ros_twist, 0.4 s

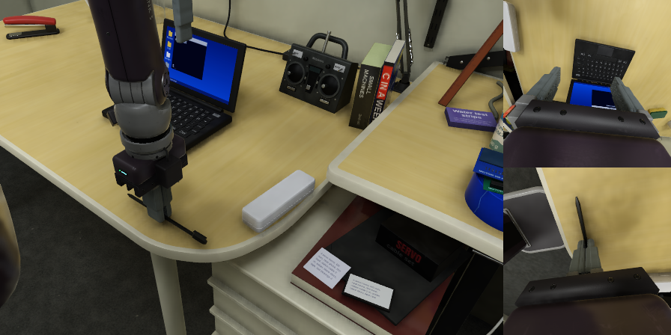R 372 35 24, 0 1 -100, 100 1 0, 5. L 544 180 235, 0 0 -100, 0 100 0, 94. Camera 84 -355 482, 63 46 -62, 61 -79 2

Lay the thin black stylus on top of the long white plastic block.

right_twist: {linear: {x: 0.042, y: -0.039, z: 0.076}, angular: {x: 0.01, y: -0.01, z: 0.61}}
right_gripper: {position: 0.001}
left_twist: {linear: {x: 0.000, y: 0.000, z: 0.000}, angular: {x: 0.00, y: 0.00, z: 0.00}}
left_gripper: {position: 0.094}
